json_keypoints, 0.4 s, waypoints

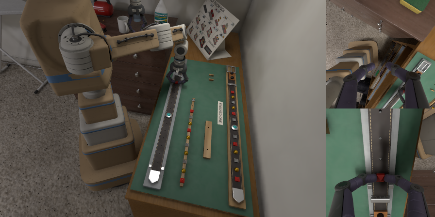R 458 -68 27, -1 0 -100, -85 53 0, 13, tips 0 -15 129, 0 14 130. L 308 237 213, 0 0 -100, 100 1 0, 25, tips 0 21 146, 0 -20 147. Base. Camera 102 -813 757, 23 61 -76, 95 -31 4
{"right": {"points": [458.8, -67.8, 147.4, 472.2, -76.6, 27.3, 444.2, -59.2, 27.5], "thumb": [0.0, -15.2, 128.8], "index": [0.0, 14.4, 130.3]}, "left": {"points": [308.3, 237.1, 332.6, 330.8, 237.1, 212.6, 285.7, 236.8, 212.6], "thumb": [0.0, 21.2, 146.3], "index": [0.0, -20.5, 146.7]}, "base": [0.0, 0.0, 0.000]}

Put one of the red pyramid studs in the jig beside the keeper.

{"right": {"points": [458.6, -67.9, 147.2, 472.9, -77.2, 27.1, 443.2, -58.8, 27.3], "thumb": [0.0, -17.3, 128.9], "index": [0.0, 16.4, 130.3]}, "left": {"points": [308.2, 237.1, 332.6, 330.6, 237.2, 212.6, 285.7, 236.9, 212.6], "thumb": [0.0, 21.3, 146.3], "index": [0.0, -20.4, 147.0]}}
